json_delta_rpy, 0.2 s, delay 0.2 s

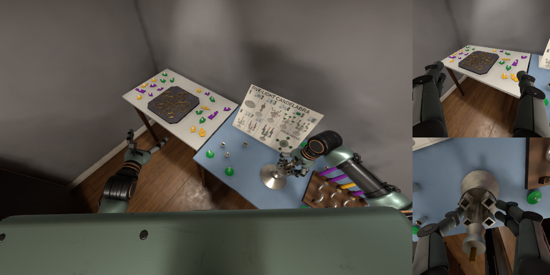R 348 -404 932, 1 0 -100, -76 -65 -1, 55, tips 0 -39 145, 12 33 147, -12 33 147. L 452 243 1061, 96 -8 -25, -12 -98 -17, 126, tips 0 75 145, 12 -74 147, -12 -74 147. Base. Camera 121 -2 1567, 54 -1 -84, -2 -100 0

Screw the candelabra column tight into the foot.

{"right": {"position": {"x": 0.0, "y": 0.3, "z": 2.1}, "grip": 0.40}}
